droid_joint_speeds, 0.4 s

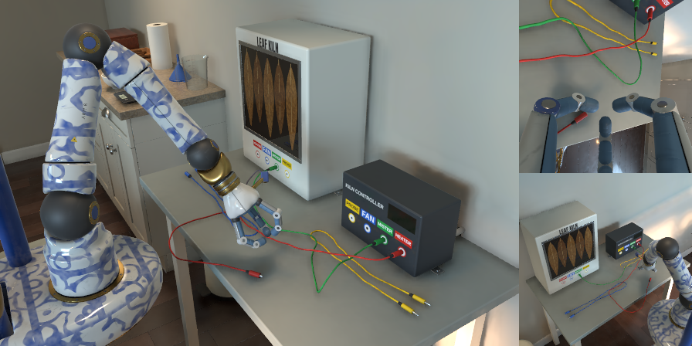R joints -54 25 -60 138 121 -7 -12, 460 -116 98, 39 -46 -80, -39 -87 31, 22, tips 0 -19 132, 17 10 133, -17 9 132. Torso joints 537. Base. Camera -9 -946 758, 42 78 -46, 87 -50 -5

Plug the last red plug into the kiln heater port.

[-0.43, 0.09, 0.05, 0.18, 0.48, -0.30, 0.37, 0.84, 0.000, 0.000, 0.000, 0.000, 0.000, 0.000, 0.000, 0.000, 0.000, 0.000, 0.000, 0.000, 0.000]
